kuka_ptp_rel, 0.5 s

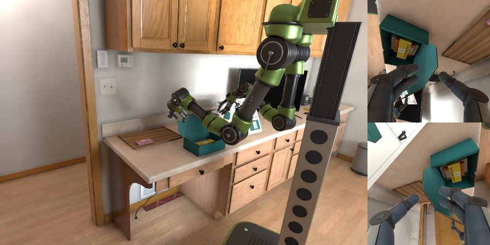R joints 27 -9 128 17 -67 -151, 498 -309 987, 44 42 -79, -74 67 -5, 36, tips 0 -27 146, 12 26 146, -12 26 146. L joints -7 14 101 24 -65 -158, 618 31 987, 6 -62 -78, 100 3 5, 35, tips 0 27 145, 12 -26 147, -12 -26 146. Torso joints 661. Base. Camera -102 1164 1413, 49 -81 -32, -84 -54 5

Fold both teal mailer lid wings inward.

R: PTP_REL {A1 2.18, A2 1.38, A3 -2.09, A4 5.47, A5 -1.09, A6 -4.04}
R: GRIP(35.8)
L: PTP_REL {A1 -0.13, A2 0.37, A3 -0.46, A4 -0.42, A5 -0.05, A6 0.37}
L: GRIP(35.4)
